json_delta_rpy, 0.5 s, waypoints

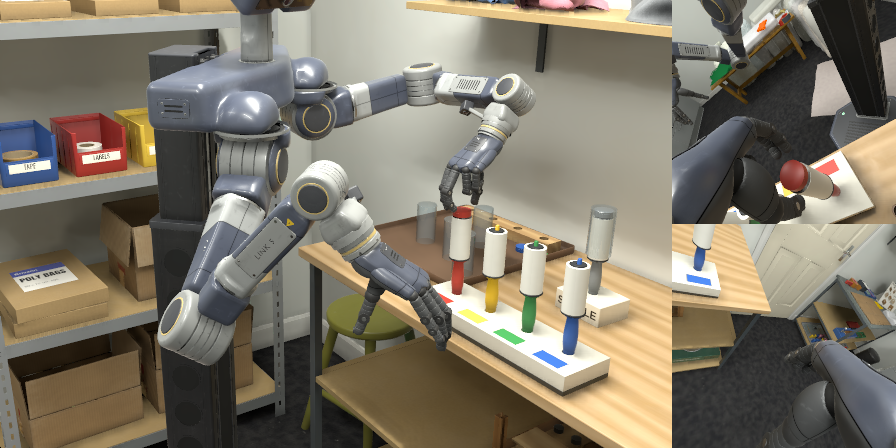R 363 -436 217, 0 0 -100, 100 0 0, 96, tips 15 -12 123, 21 106 124, 4 106 125, -13 107 122, -28 104 102. L 429 92 244, 0 0 -100, 67 74 0, 52, tips 15 -13 124, 25 -80 125, 7 -80 125, -10 -40 59, -21 -39 54. Base. Camera 454 -1413 731, -18 92 -34, 98 19 1

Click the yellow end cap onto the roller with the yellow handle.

{"right": {"position": {"x": 0.1, "y": 0.5, "z": 0.0}}, "left": {"position": {"x": 17.8, "y": 93.5, "z": 14.1}, "rotation": {"roll": 0.2, "pitch": -0.1, "yaw": 15.1}, "grip": 0.57, "thumb": {"thumb_x": -0.2, "thumb_y": 0.3, "thumb_z": 0.0}, "index": {"index_x": -0.3, "index_y": -1.7, "index_z": -0.1}, "middle": {"middle_x": -0.1, "middle_y": -1.0, "middle_z": 0.8}, "ring": {"ring_x": 0.0, "ring_y": -0.7, "ring_z": 5.9}, "little": {"little_x": -0.4, "little_y": -1.1, "little_z": 4.5}}, "base": {"forward": -0.2, "left": 0.0, "turn_left": 0.0}}
